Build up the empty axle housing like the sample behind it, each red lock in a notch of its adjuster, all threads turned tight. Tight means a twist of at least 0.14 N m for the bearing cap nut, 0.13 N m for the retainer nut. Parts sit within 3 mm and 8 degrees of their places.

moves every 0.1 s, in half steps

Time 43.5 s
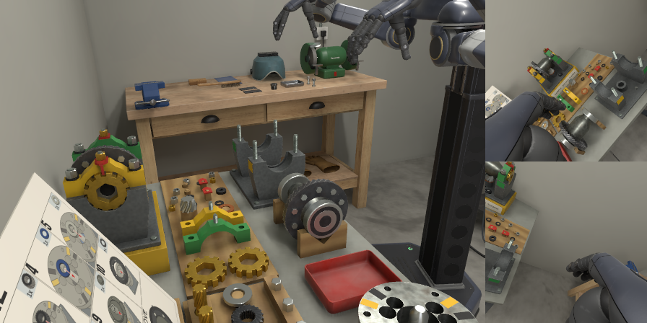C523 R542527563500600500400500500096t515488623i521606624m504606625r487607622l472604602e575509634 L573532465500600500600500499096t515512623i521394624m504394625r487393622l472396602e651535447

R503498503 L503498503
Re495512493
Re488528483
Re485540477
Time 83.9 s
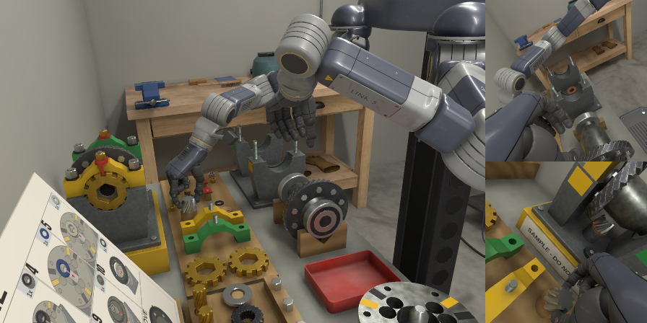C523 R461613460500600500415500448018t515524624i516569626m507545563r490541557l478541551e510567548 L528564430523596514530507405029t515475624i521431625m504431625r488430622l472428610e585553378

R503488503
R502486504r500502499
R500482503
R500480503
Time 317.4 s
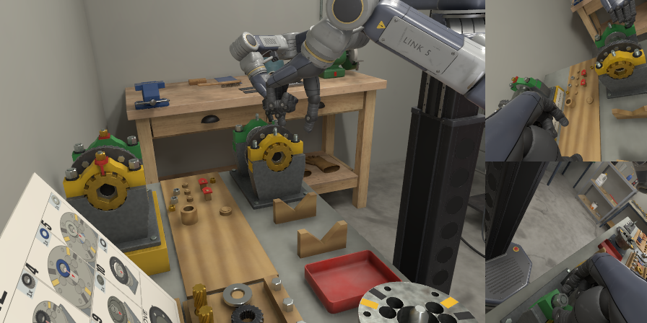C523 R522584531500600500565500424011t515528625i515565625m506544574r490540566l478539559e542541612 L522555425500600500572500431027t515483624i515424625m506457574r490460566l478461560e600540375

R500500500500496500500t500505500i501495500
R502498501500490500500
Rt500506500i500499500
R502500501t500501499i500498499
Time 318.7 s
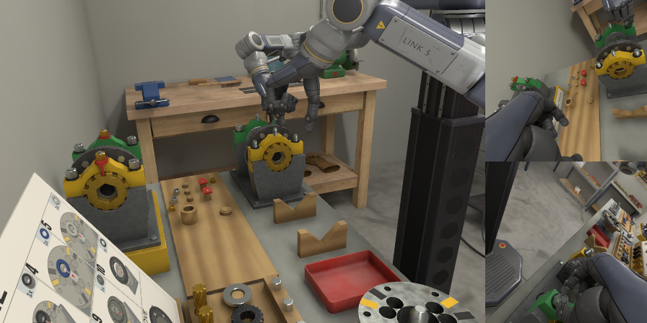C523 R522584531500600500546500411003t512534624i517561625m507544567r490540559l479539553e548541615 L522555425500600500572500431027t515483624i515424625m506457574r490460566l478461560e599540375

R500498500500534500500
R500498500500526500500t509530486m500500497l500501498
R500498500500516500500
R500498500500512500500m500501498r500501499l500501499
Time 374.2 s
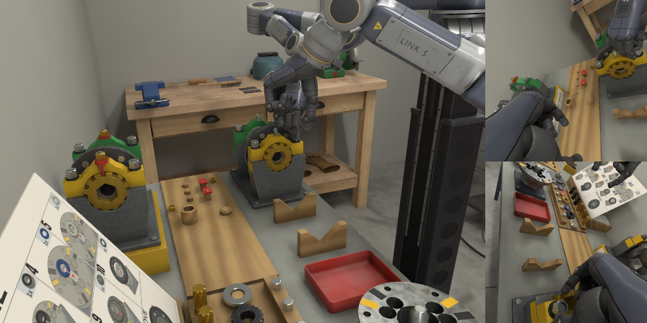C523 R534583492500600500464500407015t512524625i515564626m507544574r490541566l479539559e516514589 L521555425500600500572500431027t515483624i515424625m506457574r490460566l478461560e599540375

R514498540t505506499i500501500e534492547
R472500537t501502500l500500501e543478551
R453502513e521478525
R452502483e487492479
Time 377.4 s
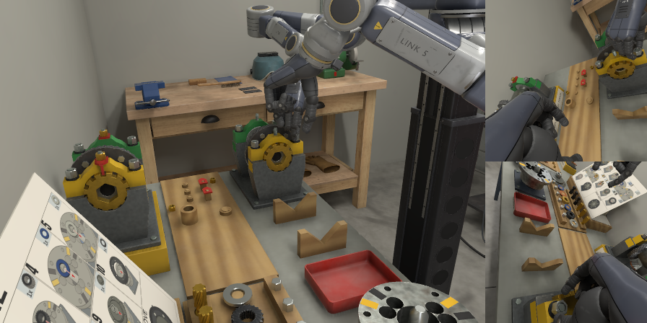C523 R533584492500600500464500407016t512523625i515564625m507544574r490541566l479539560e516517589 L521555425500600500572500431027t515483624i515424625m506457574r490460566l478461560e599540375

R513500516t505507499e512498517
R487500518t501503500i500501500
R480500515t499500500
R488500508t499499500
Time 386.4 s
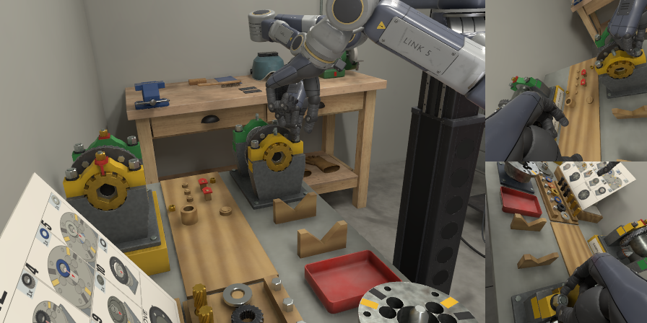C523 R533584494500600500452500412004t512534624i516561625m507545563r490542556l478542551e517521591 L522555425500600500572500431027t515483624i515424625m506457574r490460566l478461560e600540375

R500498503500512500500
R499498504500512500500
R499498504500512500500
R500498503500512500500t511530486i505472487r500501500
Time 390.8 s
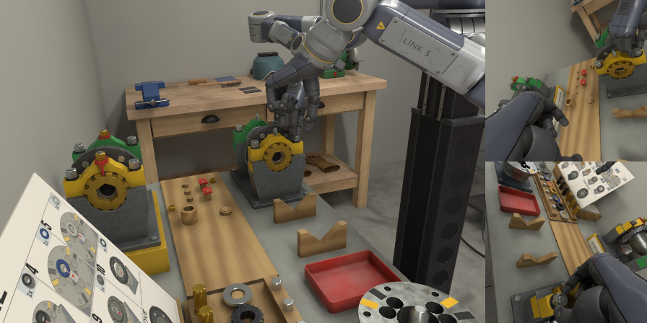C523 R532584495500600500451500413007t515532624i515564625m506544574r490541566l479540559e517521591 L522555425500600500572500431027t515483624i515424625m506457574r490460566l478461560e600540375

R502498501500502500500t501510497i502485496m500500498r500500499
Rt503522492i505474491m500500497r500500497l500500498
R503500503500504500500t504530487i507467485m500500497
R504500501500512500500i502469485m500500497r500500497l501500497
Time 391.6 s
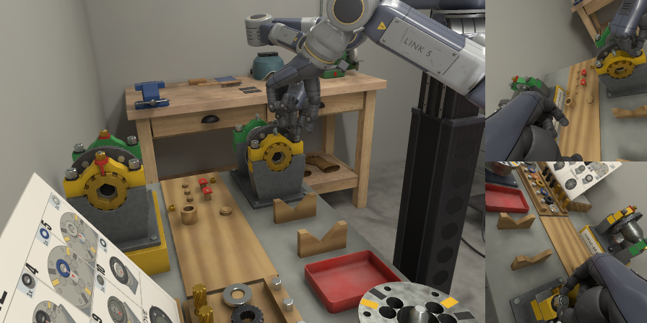C523 R533584494501600499439500421004t510533623i517560625m507544567r490540560l479541554e515524587 L522555424500600500572500431027t515483624i515424625m506457574r490460566l478461560e600540375

R498498506500512503500t511530486m500500497r500501497l500500498
R498500506500512503500
R498500506500512500500t512530487m500500497r500501498l500501498
R498498506500512500500
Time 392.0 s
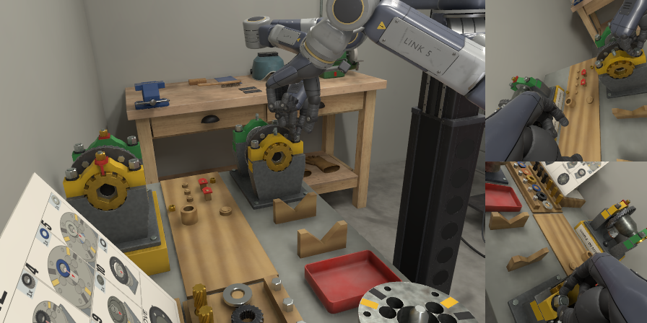C523 R533584494500600499433500426003t510533623i517560625m507544564r490541557l478541552e513525584 L522555425500600500572500431027t515483624i515424625m506457574r490460566l478461560e600540375

R498498506502512501500
R498500506502512501500t513530486i504470485m500501499r500501499
R498500506500514500500
R499498507500514500500t515530486l500500499
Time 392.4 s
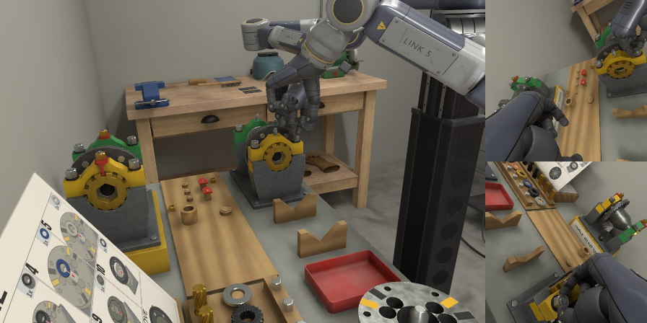C523 R533584494500600499427500432004t510534623i517560626m507545563r490542556l478542551e511527581 L522555425500600500572500431027t515483624i515424625m506457574r490460566l478461560e600540375

R499500507502512501500
R498500506502512501500e492494478
R498500506502514501500
R499500507500514500500t517530486r499501499
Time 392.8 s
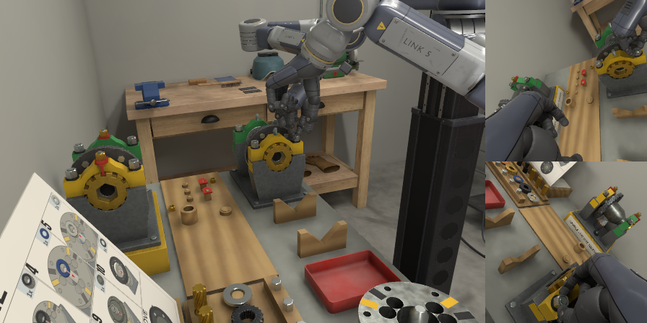C523 R533584494500600500422500438004t510533623i518560625m507545563r490542556l478542551e509526577 L522555425500600500572500431027t515483624i515424625m506457574r490460566l478461560e600540375

R499500507500512500500
hold
R501500506502506501500t518531486
hold
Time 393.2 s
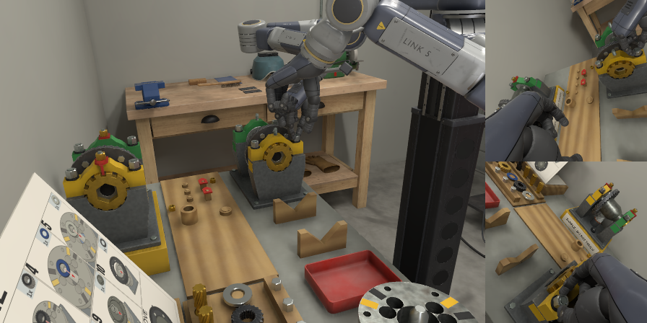C523 R533584494500600500420500441004t510533623i518560626m507545563r489543556l478542551e509527574 L522555425500600500572500431027t515483624i515424625m506457574r490460566l478461560e599540375

hold
R502500504500500500500t519531485
hold
hold
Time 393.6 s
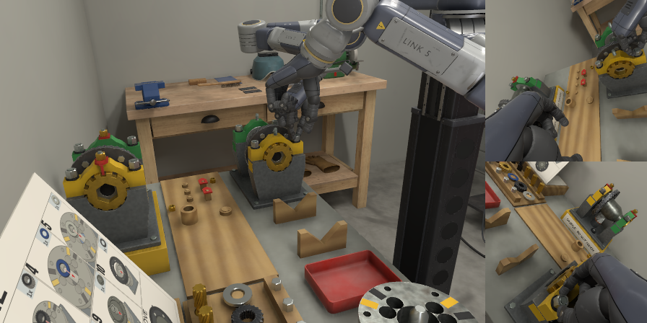C523 R533584494500600500420500440004t510533623i518560626m507545563r489543556l478542551e509527575 L522555425500600500572500431027t515483624i515424625m506457574r490460566l478461560e600540375

hold
Rt517527489i503474488
Rt508512497i500489496
Rt500499500i500501500
Rt500498500i500502500
Rt501497500i500502500
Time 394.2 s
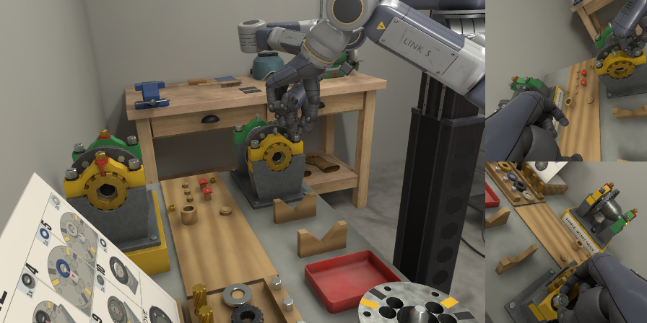C523 R533584494500600500420500441008t509531623i517563626m507545563r489543556l478542551e509527574 L522555425500600500572500431027t515483624i515424625m506457574r490460566l478461560e600540375

Rt501496500i500502500
R502498501t502496500i499503499m500499504r500498504l501499503
Rt503498500i498503499m500499506r500499504l500499503
Rt504499501m500500506r500498507l501498506
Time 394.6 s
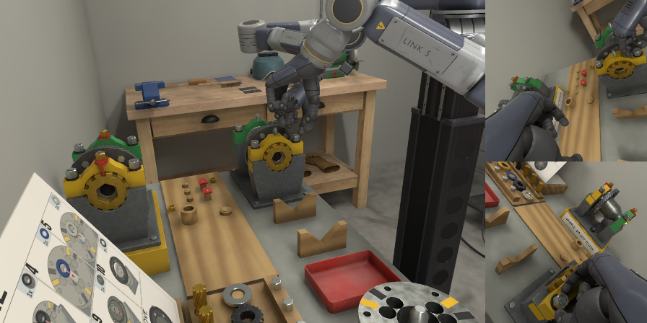C523 R533584494500600500419500441013t511527623i516566625m507544566r490542559l478541553e509527574 L522555425500600500572500431027t515483624i515424625m506457574r490460566l478461560e599540375

Ri499500500m500500506r500500504l500499503
Rm500500505r500501503
R502500501m500499504r500500502l500500502
Rt501500500m500500502r500500502
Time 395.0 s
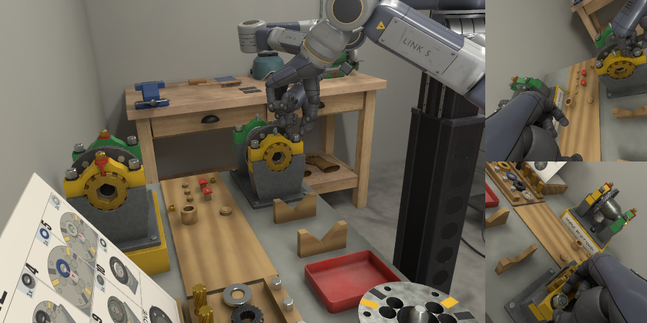C523 R533584494500600500419500441013t514527624i515566625m507543573r490541564l478539557e508527574 L522555425500600500572500431027t515483624i515424625m506457574r490460566l478461560e599540375

R502498501
R500486503500502500500r500499501l501500502
R502472504
R502460504r500499501
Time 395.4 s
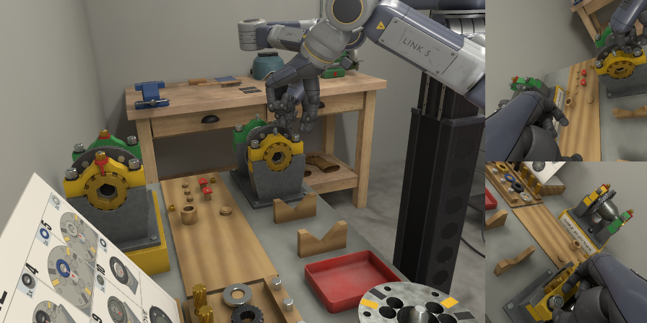C523 R532580494500600500419500441013t515527624i515566625m507544574r490541565l479539559e508526574 L522555425500600500572500431027t515483624i515424625m506457574r490460566l478461560e600540375

R502454504
R502464501e501476506
R502480501
hold
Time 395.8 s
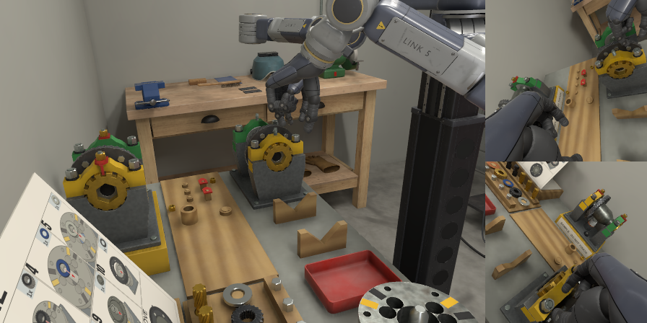C523 R532574495500600500419500442013t515527624i515566625m507544574r490540566l479539560e509521575 L522555425500600500572500431027t515483624i515424625m506457574r490460566l478461560e600540375

R502498501
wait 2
Ri499501500
Rt500493501i499509502
Rt500480502i499521502
Rt500469500i500532499
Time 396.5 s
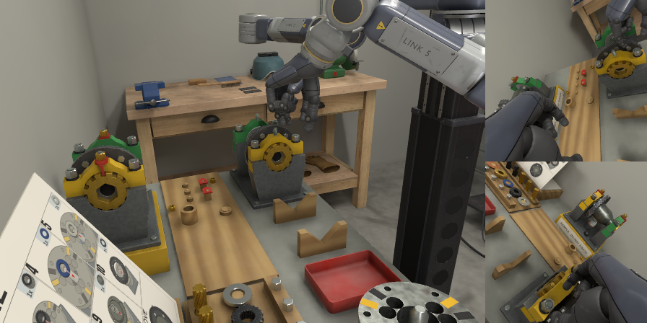C523 R532574494500600500419500442020t515523625i515573627m507544574r490540566l479539560e509521575 L522555425500600500572500431027t515483624i515424625m506457574r490460566l478461560e599540375

Rt500470497i501525497
Rt500480497i501517497
hold
hold
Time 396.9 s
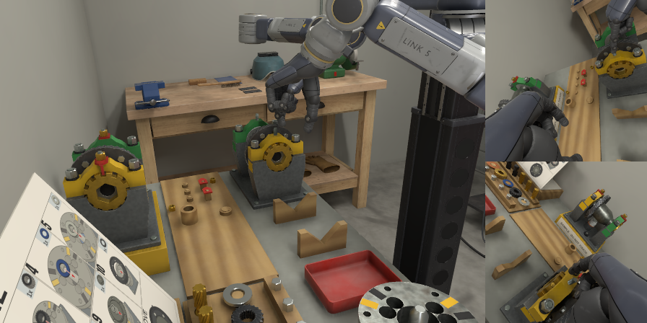C523 R532574495500600500419500442070t515489623i515604624m507544574r490540566l479539560e509521575 L522555425500600500572500431027t515483624i515424625m506457574r490460566l478461560e599540375

hold
hold
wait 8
R485486503500502500500t500513502i500486502
R464476506500506500500t500516500i500482498
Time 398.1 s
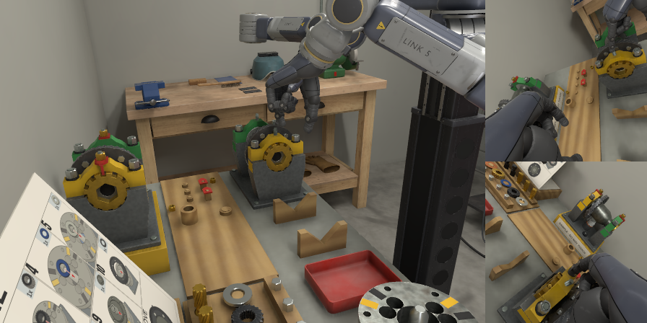C523 R530572495500600500418500443060t515495625i515596625m507544574r490540566l479539560e509521576 L522555425500600500572500431027t515483624i515424625m506457574r490460566l478461560e599540375

R435484509500508500500t500514498i500485495
R413496511499510502500t500509493i500488485e527508559
R402508515499510502500t501511486i501489486e528514554
R400518514499510502500t501510486i501490490e522520539
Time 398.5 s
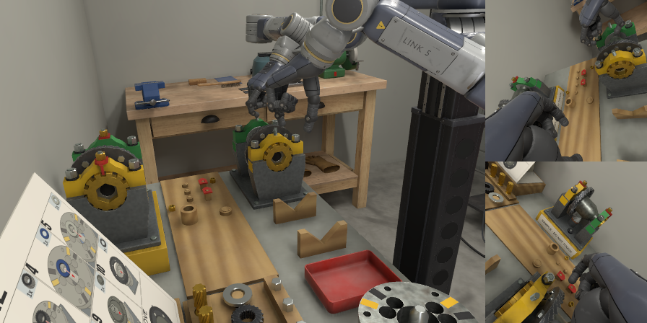C523 R513571497500600500415500448036t516510617i516579611m507544574r490540566l479539560e515523587 L522555425500600500572500431027t515483624i515424625m506457574r490460566l478461560e600540375

R402528512500512500500t501511489i500497496e514520527
R405532512499512502500t500504495i500497499e511522515
R407538511499512502500t500503499i500497500e505524504
R410546511499512502500t500501500i500498500e502528501
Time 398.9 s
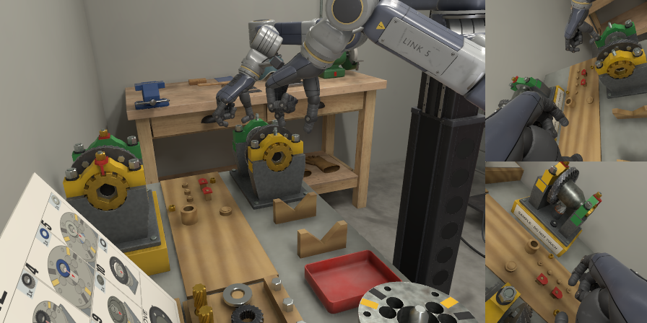C523 R491579499500600500410500456025t516519606i516573608m507544574r490540566l479539560e517527591 L522555425500600500572500431027t515483624i515424625m506457574r490460566l478461560e599540375

R416554511499510502500t500507499i501494498m500500498r500500498l500500498e498532490
R420560509500510503500t500500499i500498500m499500500r500500501l501500500e494534485
R431572508500510503500t501504499i501495499m500500499r500500499l500500499e494542482
R440578507499512502500t500499501i499503501m500500501r500500501l500500501e495544481
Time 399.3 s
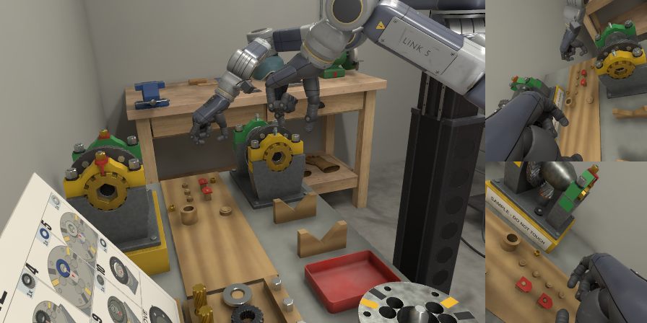C523 R472595502500600500407500464018t517523606i517568607m506544573r490540565l479539559e516535589 L522555425500600500572500431027t515483624i515424625m506457574r490460566l478461560e600540375

R455584504499512502500m500500501e497548479
R472582503499510502500e499548479
R489566501499506502500i500501500e501540483
R497544500500504503500e502528488
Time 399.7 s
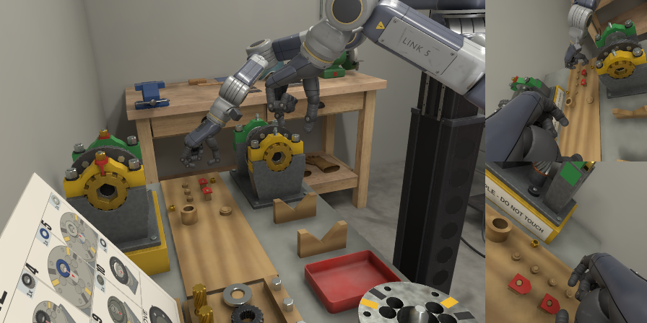C523 R466611502499600500405499470021t516522607i517572608m506544574r490540566l478539560e516544585 L522555425500600500572500431027t515483624i515424625m506457574r490460566l478461560e600540375

R502520501
hold
R502498501
hold
R502500501
R503512500498502499500
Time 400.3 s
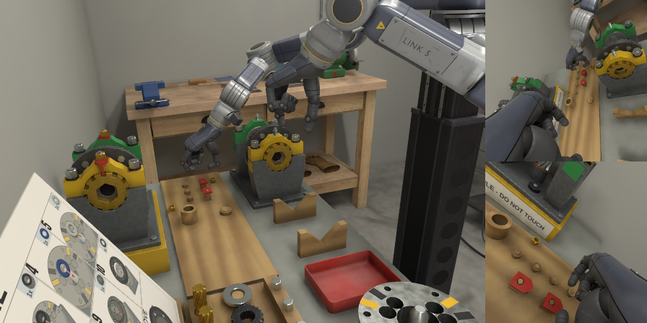C523 R466613502498600500405499470021t516522607i517572607m506544574r490540566l478539560e517546585 L522555425500600500572500431027t515483624i515424625m506457574r490460566l478461560e600540375

R503526500
R503530500
R503530500
R502528501
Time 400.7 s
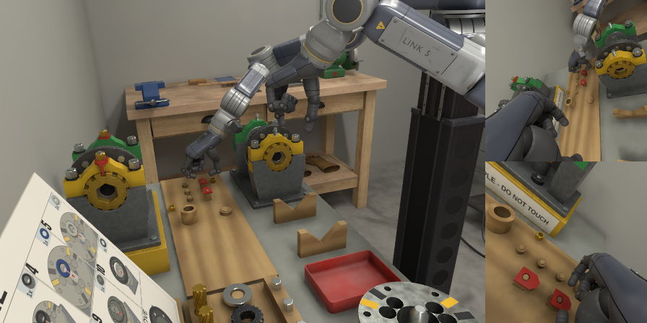C523 R466618502499600499404499471021t516522607i517572607m506544574r490540566l478539560e518550583 L522555425500600500572500431027t515483624i515424625m506457574r490460566l478461560e600540375

R502522501e499508494
R502512501
hold
hold
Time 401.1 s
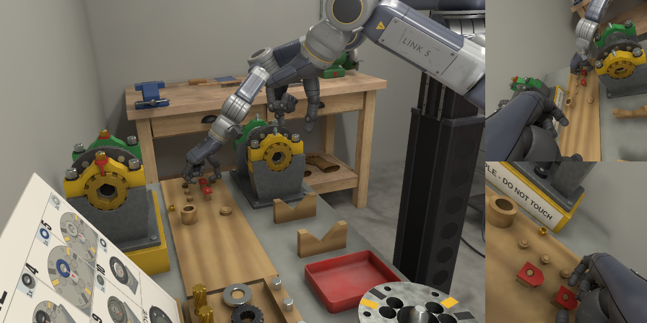C523 R466622502499600499404499471021t516522607i517572607m506544574r490540566l478539560e518551583 L522555425500600500572500431027t515483624i515424625m506457574r490460566l478461560e600540375

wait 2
Rt501504499i500496500
Rt501505499i500495500
Ri501495500
Rt500502500i500495500
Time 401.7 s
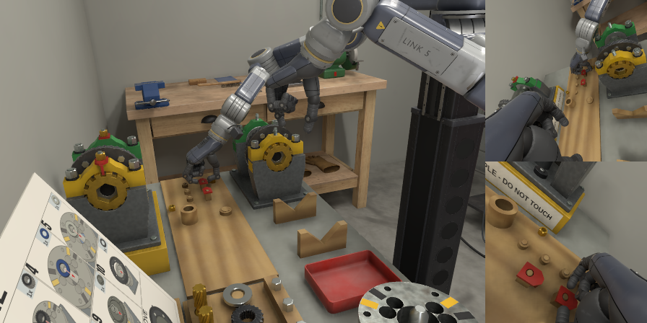C523 R466622502499600499404499471014t517526606i517567608m506544574r490540566l478539560e518551583 L522555425500600500572500431027t515483624i515424625m506457574r490460566l478461560e600540375

Ri500495500
Rt500502500i500495500
Rt501503500i501495500
Rt501504500i500500499
Rt500501500i500498499
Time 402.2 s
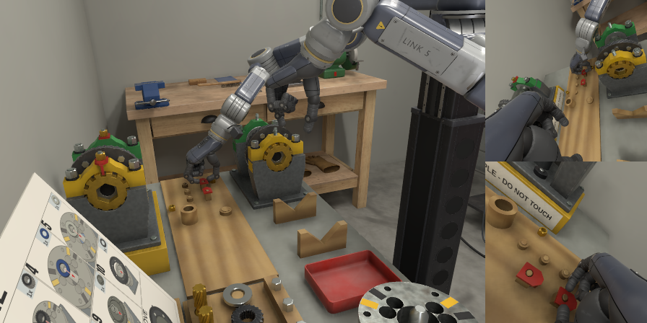C523 R466622502499600499404499471010t517528606i518563608m506544574r490540566l478539560e518551583 L522555425500600500572500431027t515483624i515424625m506457574r490460566l478461560e600540375

Rt500503499i501496498m500500498r500500498l501500498
Rt500505497i501493497m500500497r500500497
Rm500500497r500500497l501500497
Rm500500497r500500497
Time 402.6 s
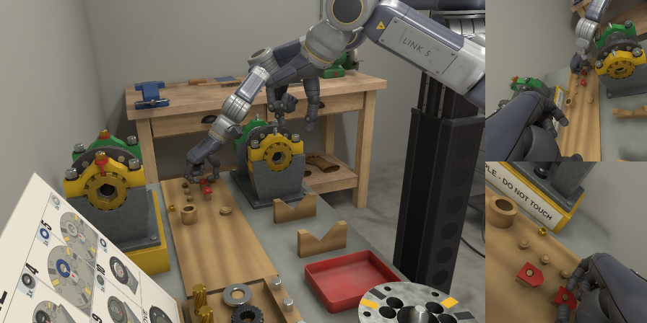C523 R466622502499600499404499471010t517529606i518564608m506544572r490540564l479539558e518551583 L522555425500600500572500431027t515483624i515424625m506457574r490460566l478461560e599540375

Rm500500497r500500497l501500498
Rm500500497r500500497l500500498
Rm500500497r500500497l500500498
hold
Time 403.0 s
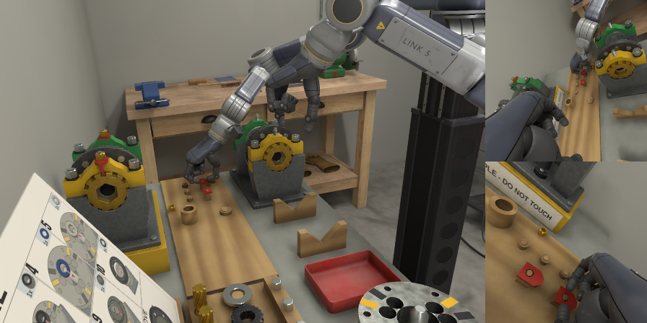C523 R466622502499600499404499471010t518529606i518564608m506544567r490540560l479539554e518551583 L522555425500600500572500431027t515483624i515424625m506457574r490460566l478461560e599540375

R502496501m500500497r500501497l500501498
R502478501
R502456501m500500497l500501498
R506432502e492464509
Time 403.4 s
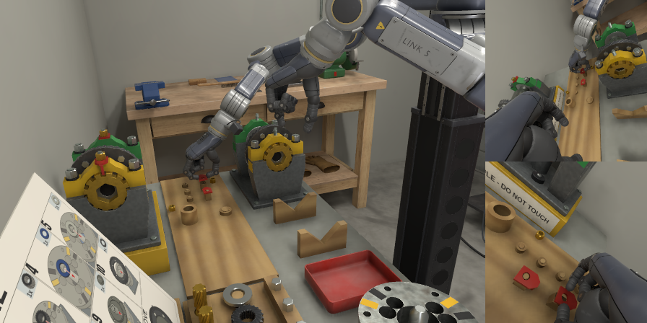C523 R466617502499600499404499471010t518529607i518564608m506544564r490541557l478540552e517549584 L522555425500600500572500431027t515483624i515424625m506457574r490460566l478461560e600540375

R512416507m500501498r500501499l500501499e493452515
R523404514e500448526
R535402521500502500500e506448531
R548406530r499502499e513450537
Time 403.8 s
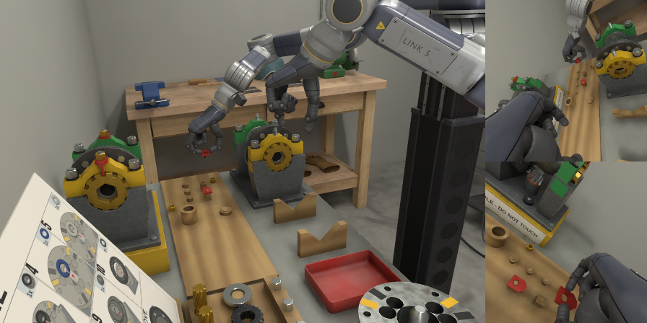C523 R469600504499600499404499471010t518529607i518564608m506545562r490542556l478541551e517538589 L522555425500600500572500431027t515483624i515424625m506457574r490460566l478461560e600540375

R559414536e521452541
R569424542
R575434547500502500500
R582446552e546472551
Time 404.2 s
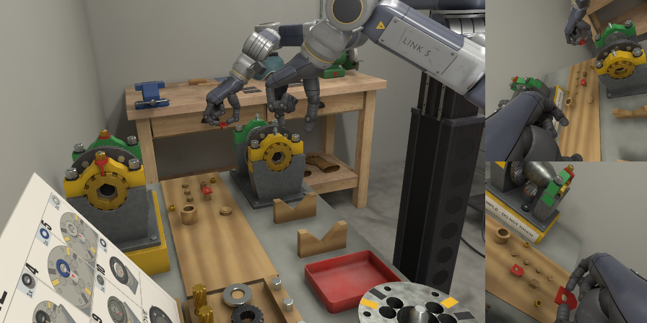C523 R485581513498600499404498473010t518529607i518564608m506545562r490543556l478542551e524530600 L522555425500600500572500431027t515483624i515424625m506457574r490460566l478461560e600540375

R586456553e552470551
R587472554e560480550
R583488551500502497500
R559506536
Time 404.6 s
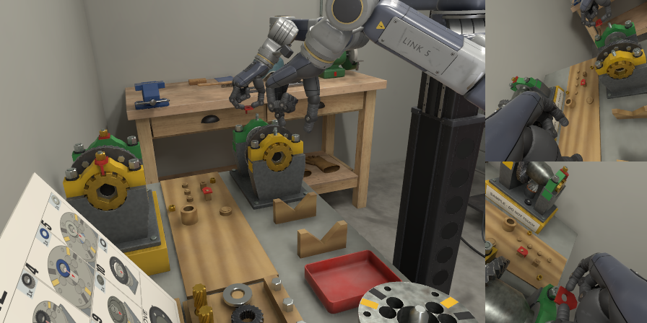C523 R503574525498600499404498473010t518529606i518564608m506545562r489543556l478542551e538526611 L522555425500600500572500431027t515483624i515424625m506457574r490460566l478461560e599540375

R535518521
R516514508
hold
hold
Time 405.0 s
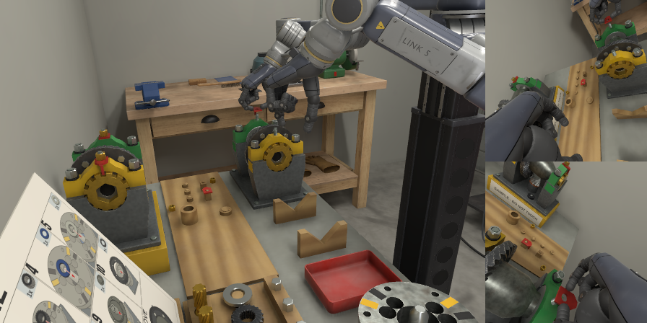C523 R507577527499600499404499474010t518529606i518564608m506545562r489543556l478542551e542528614 L522555425500600500572500431027t515483624i515424625m506457574r490460566l478461560e599540375

hold
R503502503494496498500
R502504504488494498500
R500502503487492497500
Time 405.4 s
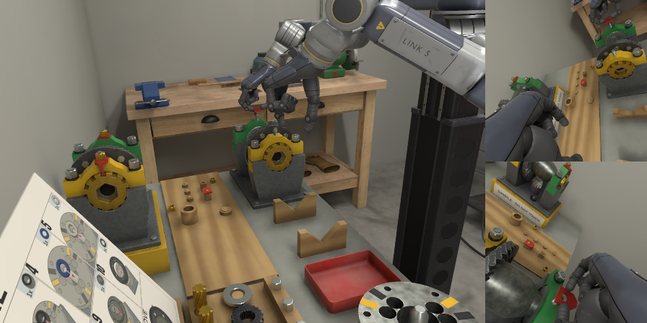C523 R507577527500600495404499472010t518529606i518564608m506545562r489543556l478542551e546530616 L522555425500600500572500431027t515483624i515424625m506457574r490460566l478461560e599540375

R502500501487492497500
R502500501
hold
hold
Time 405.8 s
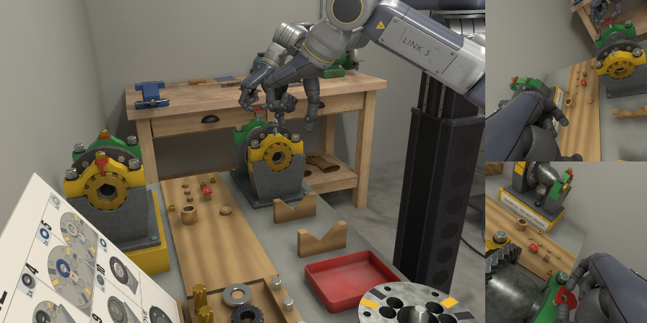C523 R507577527502599489405498468010t518529606i518564608m506545562r489543556l478542551e551532618 L522555425500600500572500431027t515483624i515424625m506457574r490460566l478461560e599540375

R500504500497500500500e504498501
R502510501497498500500e509504502
R503512503
R503514500
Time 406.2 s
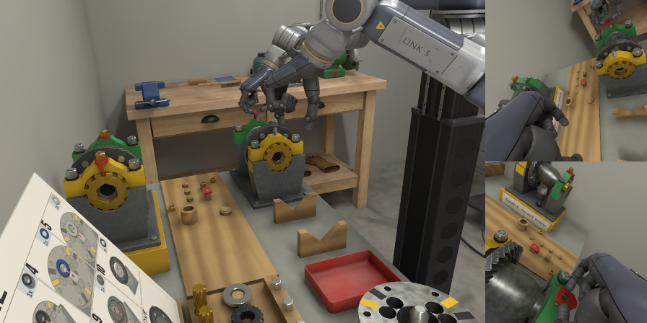C523 R507579527502599488405498467010t518529606i518564608m506545562r489543556l478542551e553533619 L522555425500600500572500431027t515483624i515424625m506457574r490460566l478461560e599540375

R503516500
R502514501
R502514501
R502512501
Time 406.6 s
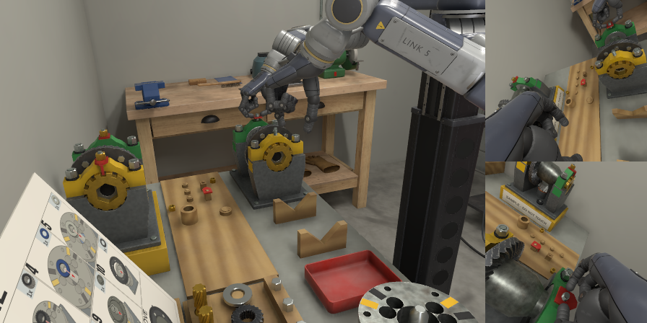C523 R507583527502599488405498467010t518529606i518564608m506545562r489543556l478542551e553536618 L522555425500600500572500431027t515483624i515424625m506457574r490460566l478461560e599540375

R502508501
hold
hold
hold
Rt499502499i500496499
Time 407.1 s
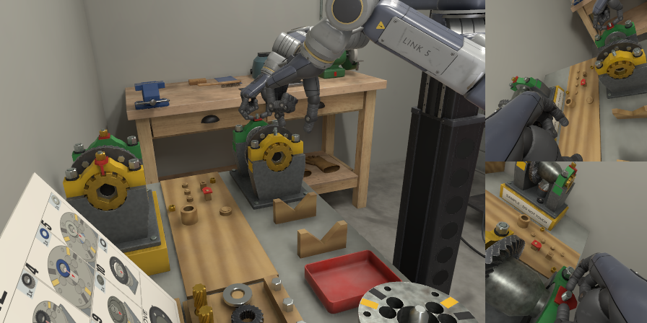C523 R507584527502599488405498467010t518529606i518564608m506545562r489543556l478542551e554537618 L522555425500600500572500431027t515483624i515424625m506457574r490460566l478461560e599540375

Rt500501500i500499500
Rt500498500i500502500
Rt500496501i500503500
Rt499495500i499506500m500500501r500499501l500500501
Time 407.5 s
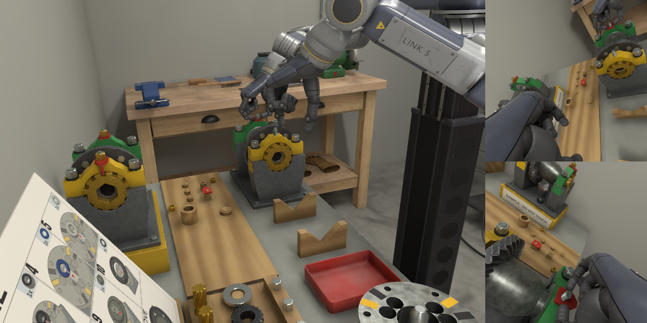C523 R507584527502599488405498467013t517527607i518565608m506545562r489543556l478542551e554537618 L522555425500600500572500431027t515483624i515424625m506457574r490460566l478461560e599540375

Rm500499506r500498504
Ri500503499m500499508l501498505
Rm500499507r500499506l501499503
Rm500500506l501498504
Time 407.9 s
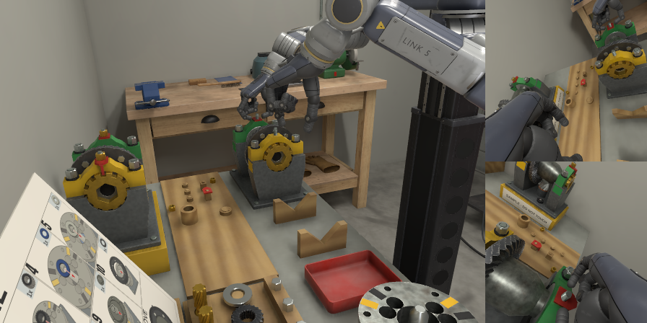C523 R507584527502599488405498467018t517524607i517570608m506544570r490541561l478540555e554537618 L522555425500600500572500431027t515483624i515424625m506457574r490460566l478461560e599540375

Rr500500504l501498503
Rl501499503
Rm500500501r500500502
hold
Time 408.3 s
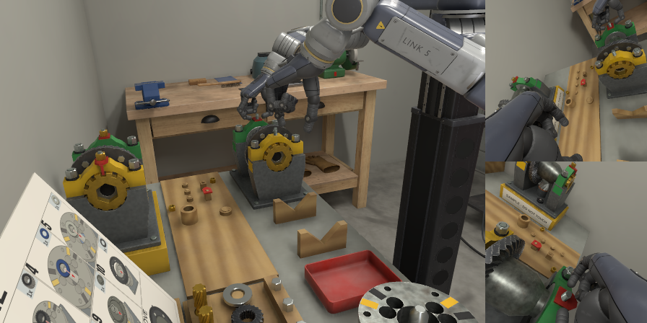C523 R507584527502599488405498467018t517524607i517570607m506544574r490541565l479539559e554537618 L522555425500600500572500431027t515483624i515424625m506457574r490460566l478461560e599540375

R503488500t500498500i499502500r500499501l500500501
R503468500
R500450500r500500501e487462497
R495436496503500500500e472448493
